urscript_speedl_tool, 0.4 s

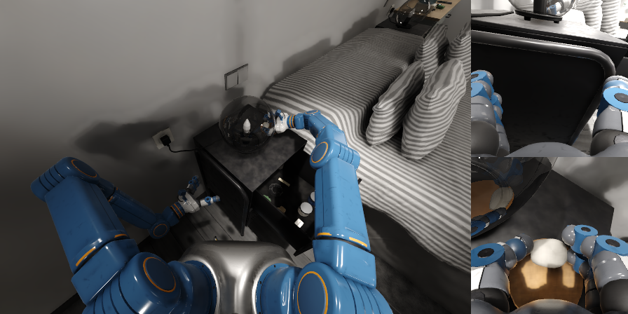R 159 609 661, -79 47 39, 32 -23 92, 33, tips 0 -29 116, 15 22 116, -15 31 118. L -131 682 332, 72 7 69, 69 -19 -70, 115, tips 0 72 116, 15 -71 117, -15 -71 117. Camera 873, 0 80 60, 100 0 0

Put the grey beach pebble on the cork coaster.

speedl(in_tool([-0.006, -0.001, 0.005, 0.00, 0.00, 0.00]), a=5) # right
rq_move(176) # right
set_thumb([0.000, -0.019, 0.006]) # right
set_index([0.000, 0.004, 0.000]) # right
set_middle([-0.008, 0.028, 0.008]) # right
speedl(in_tool([0.000, 0.000, 0.000, 0.00, 0.00, 0.00]), a=5) # left
rq_move(0) # left
set_thumb([0.000, 0.000, 0.000]) # left
set_index([0.000, 0.000, 0.000]) # left
set_middle([0.000, 0.000, 0.000]) # left
